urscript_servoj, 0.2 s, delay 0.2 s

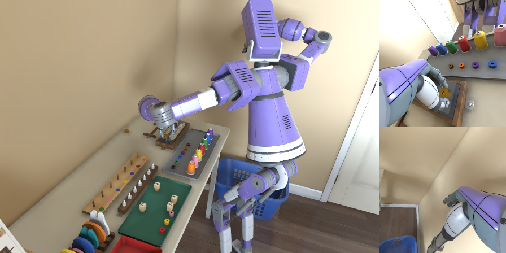R joints 23 114 18 111 102 -64 29, 452 -355 442, 0 0 -100, 100 0 0, 96, tips 15 -12 123, 21 106 124, 4 106 125, -13 107 122. L joints 59 66 -54 91 109 -75 -93, 385 297 67, 0 -1 -100, 24 97 -1, 20, tips 12 -29 124, 24 -64 125, 6 -64 125, -10 -43 56. Torso joints 462. Base. Camera -760 1061 893, 68 -55 -48, -59 -80 8
servoj([0.4046, 1.9983, 0.3062, 1.9306, 1.7868, -1.1144, 0.5071]) # right
rq_move(0) # right
set_thumb([0.015, -0.012, 0.123]) # right
set_index([0.021, 0.106, 0.124]) # right
set_middle([0.004, 0.106, 0.125]) # right
set_ring([-0.013, 0.107, 0.122]) # right
servoj([1.0265, 1.1546, -0.9433, 1.5892, 1.8976, -1.3079, -1.6304]) # left
rq_move(202) # left
set_thumb([0.012, -0.029, 0.124]) # left
set_index([0.024, -0.064, 0.125]) # left
set_middle([0.006, -0.064, 0.125]) # left
set_ring([-0.010, -0.043, 0.056]) # left
set_torso([0.462])
set_base([0.000, 0.000, 0.0000])

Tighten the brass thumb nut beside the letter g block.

servoj([0.4037, 1.9983, 0.3061, 1.9301, 1.7872, -1.1143, 0.5065]) # right
servoj([1.0107, 1.1731, -0.9380, 1.6129, 1.8962, -1.2614, -1.5711]) # left
rq_move(201) # left
set_thumb([0.011, -0.028, 0.124]) # left
set_middle([0.006, -0.065, 0.125]) # left
